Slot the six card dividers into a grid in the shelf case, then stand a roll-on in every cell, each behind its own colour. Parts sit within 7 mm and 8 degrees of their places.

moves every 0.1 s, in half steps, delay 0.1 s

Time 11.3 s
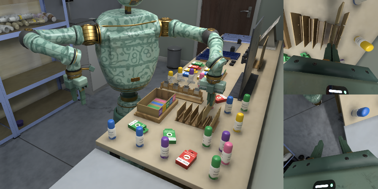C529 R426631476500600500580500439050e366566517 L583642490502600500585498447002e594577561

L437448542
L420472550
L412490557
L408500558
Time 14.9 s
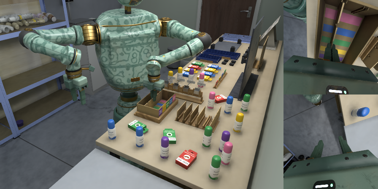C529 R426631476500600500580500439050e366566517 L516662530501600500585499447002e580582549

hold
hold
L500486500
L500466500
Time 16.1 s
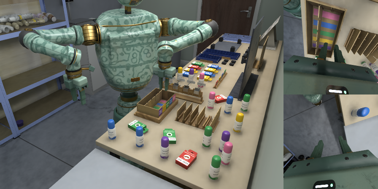C529 R426631476500600500580500439050e366566517 L531640521501600500585499447022e589567557

L589500445
L589500445
L589500445
L591500445
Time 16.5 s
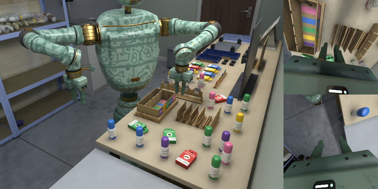C529 R426631476500600500580500439050e366566517 L551640509501600501585500447022e595570563

L588500443
L588500443
L589502445498500501500
L589502445
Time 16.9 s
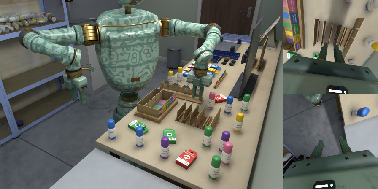C529 R426631476500600500580500439050e366566517 L572640497501600501585500447022e596573564

L583512447
L572532452
L553546465
L526552483
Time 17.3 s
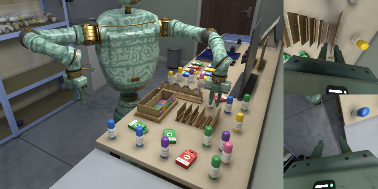C529 R426631476500600500580500439050e366566517 L589645486500600501585501447022e591579558

L507542494
hold
hold
L500500500
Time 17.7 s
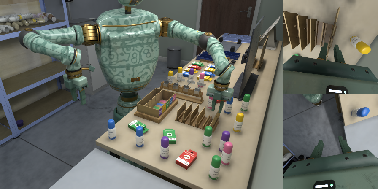C529 R426631476500600500580500439050e366566517 L591652485501600501585500447022e588584556

hold
hold
hold
L499524502
L499548502499498498500
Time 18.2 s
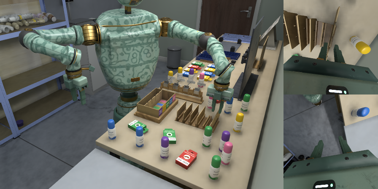C529 R426631476500600500580500439050e366566517 L591652485501600500585499447022e588584556

L499548502
L498536501
L500518500498500501500
hold
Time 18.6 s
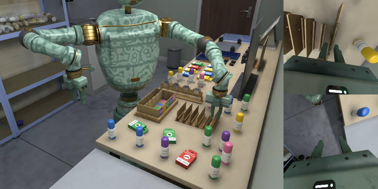C529 R426631476500600500580500439050e366566517 L591661485502600500585499447022e586589555

hold
L501498502500500500478
hold
hold
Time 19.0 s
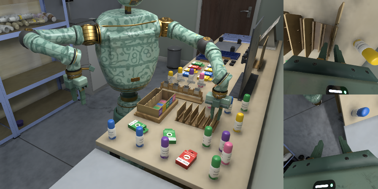C529 R426631476500600500580500439050e366566517 L591662485501600500585499447022e587590555

hold
L498496501
L498480501
L498458501
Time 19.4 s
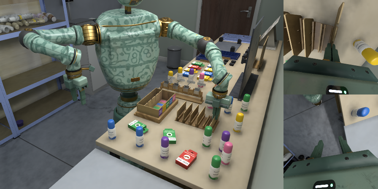C529 R426631476500600500580500439050e366566517 L591662485502600500585499447002e587589555

L501432502
L501412502
L497402505e514442507
L486402510
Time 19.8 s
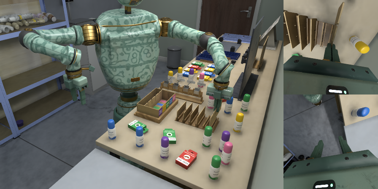C529 R426631476500600500580500439050e366566517 L591648485501600499585498447002e590582557

L463420524
L438446539
L422472550
L413490554502500499500
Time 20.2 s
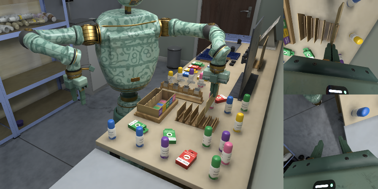C529 R426631476500600500580500439050e366566517 L583631490502600499585498448002e594571562

L410500557
L410502557
L410500557
L410500557
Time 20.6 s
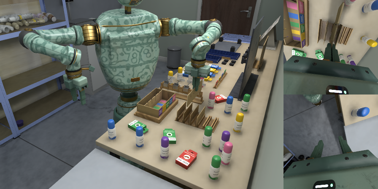C529 R426631476500600501580500439050e366566517 L564630501502600499585498447002e597568565

L410500557
L407500556
L407502556
L412504557
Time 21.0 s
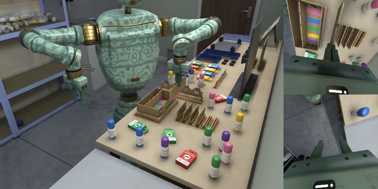C529 R426631476500600500580500439050e366566517 L544630513502600499585498448002e595564563

L422518550
L434534540
L461544525
L486546510
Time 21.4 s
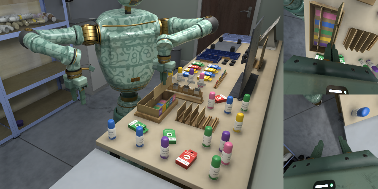C529 R426631476500600500580500439050e366566517 L527634523502600499585498448002e588563557

L497528503
L498508501
hold
hold
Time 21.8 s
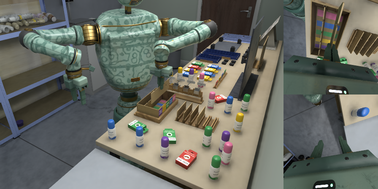C529 R426631476500600500580500439050e366566517 L525640525502600500585498447002e587567555

L502508501
L502520501501500502500
L502524499
L500526500
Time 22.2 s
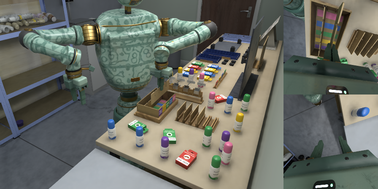C529 R426631476500600500580500439050e366566517 L525643525501600500585499447002e588569555

L498526501
L500528500
L501536502
L500546500
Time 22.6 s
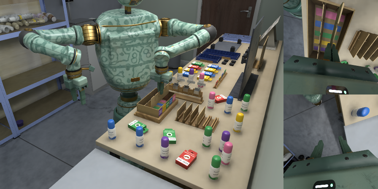C529 R426631476500600500580500439050e366566517 L525649524501600500585499447002e587573554

L500550500500498500500
L500548500
L498534501
L499520502
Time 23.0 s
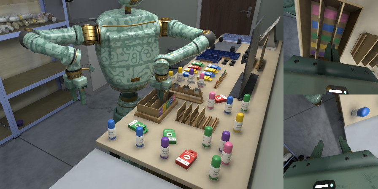C529 R426631476500600500580500439050e366566517 L525660524501600500585499448002e586581554

L499510502
L500504500
hold
hold
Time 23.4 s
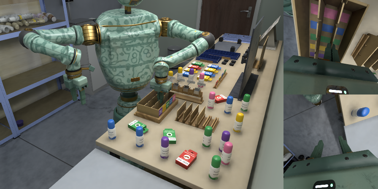C529 R426631476500600500580500439050e366566517 L525662525501600500585499448002e586582554

L500504500500500500520
hold
hold
hold
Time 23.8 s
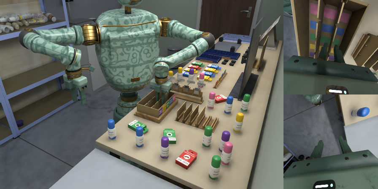C529 R426631476500600500580500439050e366566517 L525663524501600500585499448022e586583554

L501484502
L501460502
L500434500
L502412499
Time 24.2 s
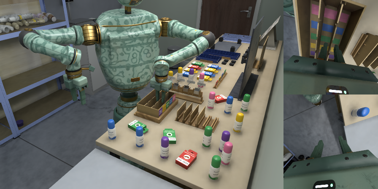C529 R426631476500600500580500439050e366566517 L525659524501600500585499448022e587580554

L520414490
L547440475
L570468459
L586488448
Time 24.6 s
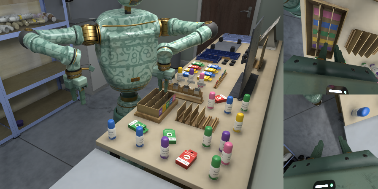C529 R426631476500600500580500439050e366566517 L530642522501600500585499448022e590568557

L587508448
L581530454499502498500
L561544465
L531552484
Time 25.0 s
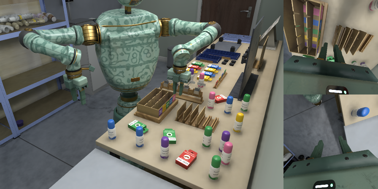C529 R426631476500600500580500439050e366566517 L549643511501600500585499447022e596572563

L509544495
L502520499
hold
hold
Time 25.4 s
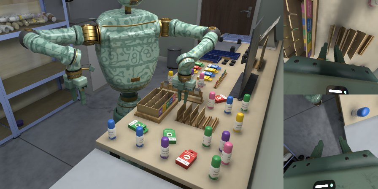C529 R426631476500600500580500439050e366566517 L553652508502600501585499447022e596577563

L498528499500498500500
L497552497
L498552499
L498538501
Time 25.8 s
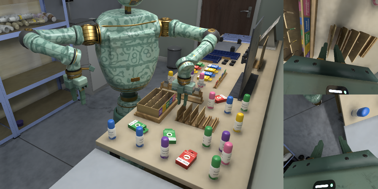C529 R426631476500600500580500439050e366566517 L553658508502600501585499448022e595581562

L499520502
hold
hold
L501500502500500500478
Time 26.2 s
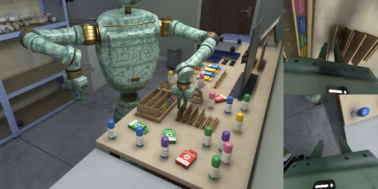C529 R426631476500600500580500439050e366566517 L553663508502600500585499448022e594584562

hold
L500498500
hold
L500496500
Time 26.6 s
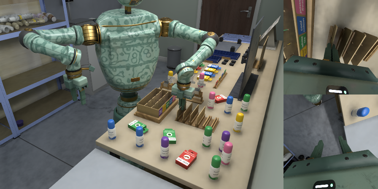C529 R426631476500600500580500439050e366566517 L553663508502600500585499448002e594584562

L501480502
L501458502
L500430500
L499414502500502500500
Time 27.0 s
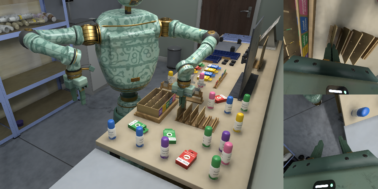C529 R426631476500600500580500439050e366566517 L553658508501600500585499448002e595582562

L501426502500508500500
L501446502500514500500
L498452501500524500500
L494454502500534500500
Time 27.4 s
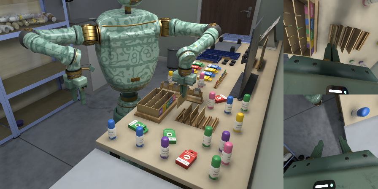C529 R426631476500600500580500439050e366566517 L553643508501600500582499443002e596573564

L488458503500538500500
L480464503500536500500
L474472503500536500500
L466480505500536500500
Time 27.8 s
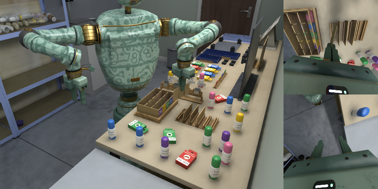C529 R426631476500600500580500439050e366566517 L550633508501600500564499423002e596569564

L460488506499536498500
L455494508500536500500
L451496509500536500500
L447498510500538500500
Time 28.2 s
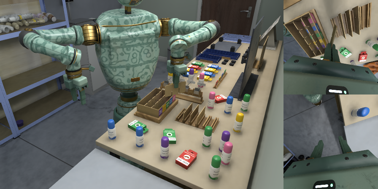C529 R426631476500600500580500439050e366566517 L541630509501600500540499408002e593568560

L446500508500538500500
L446500508499536502500
L446498508499536502500
L448498508500536500500
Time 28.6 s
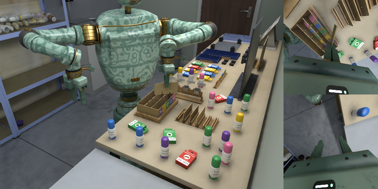C529 R426631476500600500580500439050e366566517 L529630511501600499512499401002e587569555

L448500508500536500500
L451502509498536501500
L458510507498536501500
L466518505500536500500
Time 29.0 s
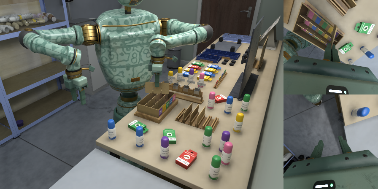C529 R426631476500600500580500439050e366566517 L518630513501600499483499401002e580571549

L476528504501536502500
L484534502499534502500
L494534502498528501500
L501528502498520499500
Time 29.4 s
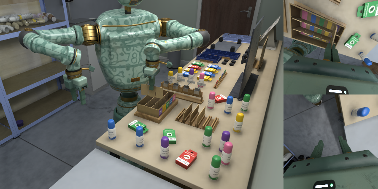C529 R426631476500600500580500439050e366566517 L512637513500600499457499410002e577578547

L501516502500512500500
L500504500500504500500
hold
hold
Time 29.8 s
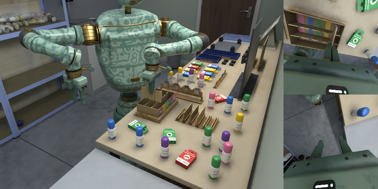C529 R426631476500600500580500439050e366566517 L512641513500600499448499415002e577582547

L499508502501500498500
L499520504503500497500
L501524502
L500524500
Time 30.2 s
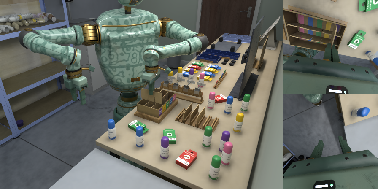C529 R426631476500600500580500439050e366566517 L512644514502600500448501415002e576583546

L499526502
L499528502
L500538500
L500548500
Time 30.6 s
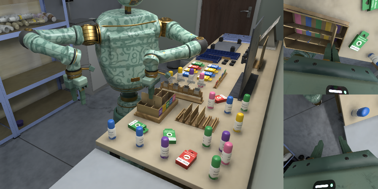C529 R426631476500600500580500439050e366566517 L512650514502600500448501415002e575587547

L500550500
L500548500
L500536500500498500500
L501520502
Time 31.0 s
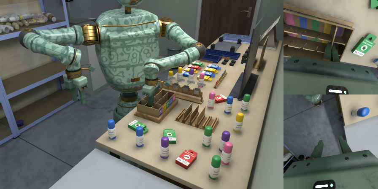C529 R426631476500600500580500439050e366566517 L512661514502600500448501415002e574595548

hold
hold
L500502500
hold
L500502500500500500520
